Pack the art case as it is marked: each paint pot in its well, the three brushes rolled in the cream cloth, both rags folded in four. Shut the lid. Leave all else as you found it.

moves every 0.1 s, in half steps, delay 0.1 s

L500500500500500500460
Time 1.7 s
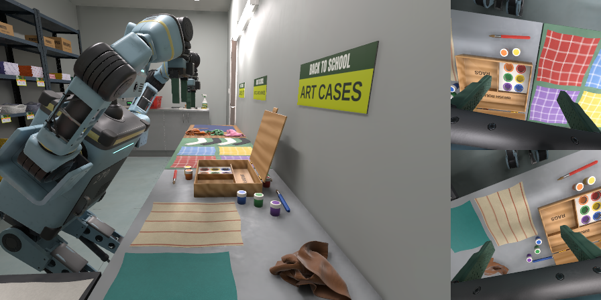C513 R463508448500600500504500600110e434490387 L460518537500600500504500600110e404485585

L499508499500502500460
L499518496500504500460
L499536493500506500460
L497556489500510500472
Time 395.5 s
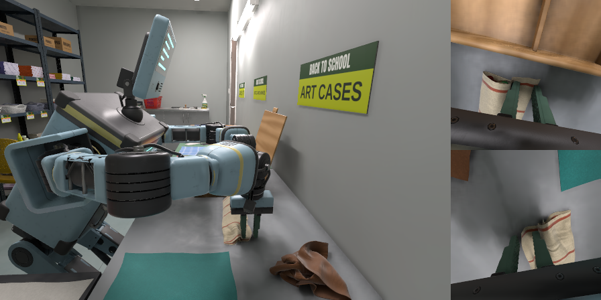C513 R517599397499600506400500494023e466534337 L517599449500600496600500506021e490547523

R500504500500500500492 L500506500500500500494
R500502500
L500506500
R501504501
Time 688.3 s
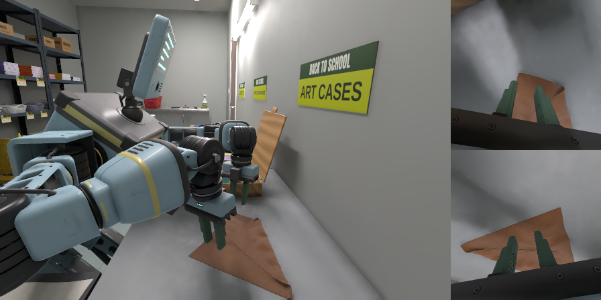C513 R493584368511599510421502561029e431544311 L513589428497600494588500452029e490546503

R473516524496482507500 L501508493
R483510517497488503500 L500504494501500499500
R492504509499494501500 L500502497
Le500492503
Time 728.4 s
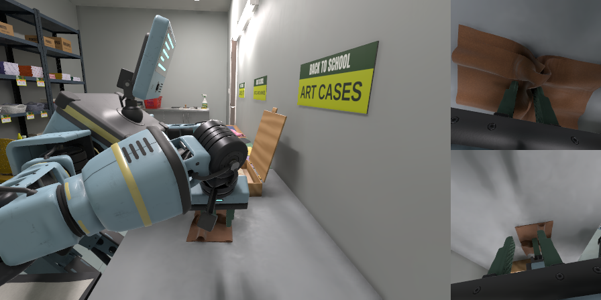C513 R495570366497588547400500493039e429543310 L492600418500600499497501600027e488541495

hold
L501514501503500500495
hold
L500514500500500500500
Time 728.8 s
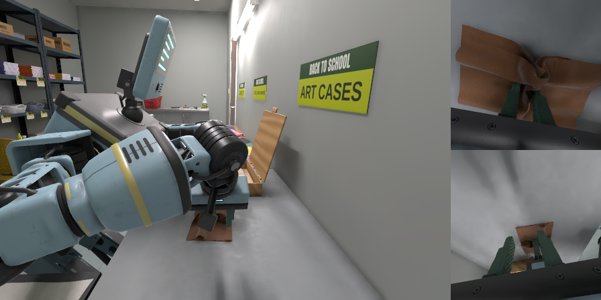C513 R495570366497588547400500493039e429543310 L492600418500600499497501600020e488541495

hold
L501512501501500501490
L500512500501500501490
L500514500500500500495
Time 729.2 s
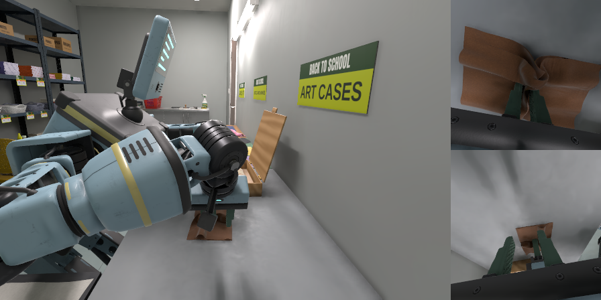C513 R495570366497588547400500493039e429543310 L492600418500600499497501600011e488541495

L500514503500500500495
hold
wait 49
L500506500
L501510501
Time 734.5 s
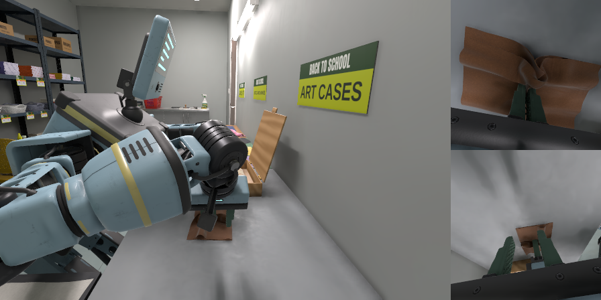C513 R495570366497588547400500493039e429543310 L492600418500600499497501600004e488541495

L501508501503500500500
L500502503
L501494501
L501482501
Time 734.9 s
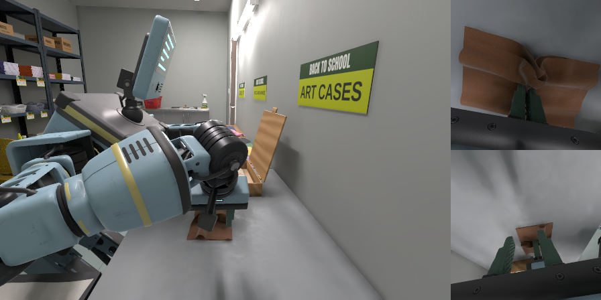C513 R495570366497588547400500493039e429543310 L492599418500600500497500600004e488541494

L501472501
L501468501
L501468501
L501466501501498501500
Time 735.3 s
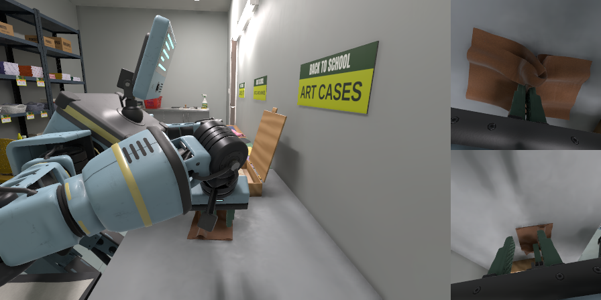C513 R495570366497588547400500493039e429543310 L492594418500600500497500600004e488538495

L501466501
L501466504
L501464507
L504464510500498500500e499476510
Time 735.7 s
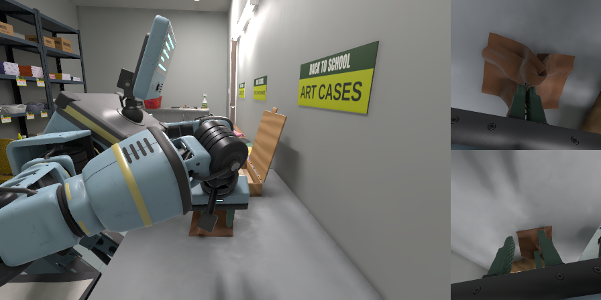C513 R495570366497588547400500493039e429543310 L492587418500600501496499600004e487535495

L506462511e497474509
L504462513500498500500e497476511
L504464513500498500500
L506464514500498500500
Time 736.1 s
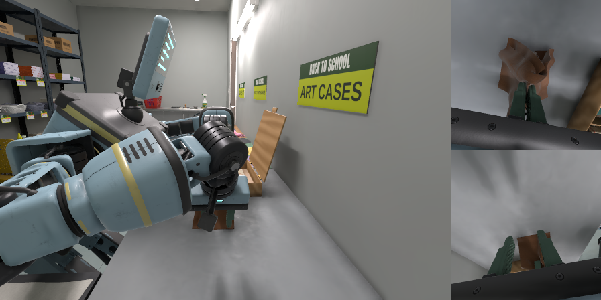C513 R495570366497588547400500493039e429543310 L493578421500600501495499600004e487530497

L504466518500498500500
L503470523500498500500
L503474525
L505476530
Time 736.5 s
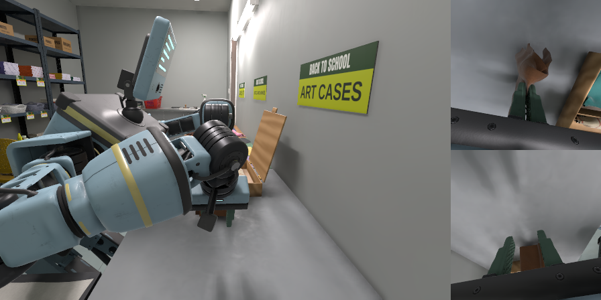C513 R495570366497588547400500493039e429543310 L494571425500600500494500600004e486526500

L503478531497500500500
L503480528
L503486523
L502490513
